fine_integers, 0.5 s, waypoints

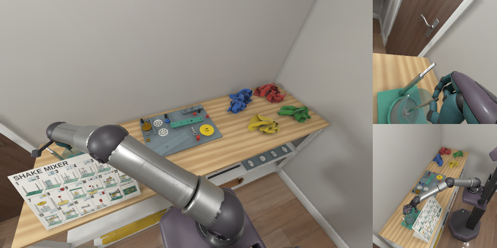R 630 533 174, 10 1 -99, 76 65 8, 1, tips 19 34 107, 20 54 109, 6 45 63, -10 43 56, -22 42 51. Base. Camera 16 128 832, 61 -25 -75, -37 -93 0
63040,53255,17371,12789,27719,774,71,1891,3383,10672,1994,5441,10863,633,4466,6296,-991,4340,5574,-2209,4218,5090,0,0,0

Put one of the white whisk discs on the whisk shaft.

63034,53282,19805,12844,27831,803,475,1878,3289,10638,1924,6111,10828,633,4444,6958,-989,4125,6100,-2113,3918,5614,2,-9,-1
